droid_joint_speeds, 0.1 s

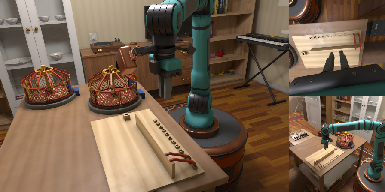R joints -4 7 90 0 83 38, 734 58 211, -1 -1 -100, 55 83 -1, 18. Base. Camera 1317 313 489, -80 -45 -40, -47 88 -6

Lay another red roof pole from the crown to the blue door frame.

[-0.21, 0.26, 0.03, -0.08, -0.33, 0.47, 0.84, 0.000, 0.000, 0.00]
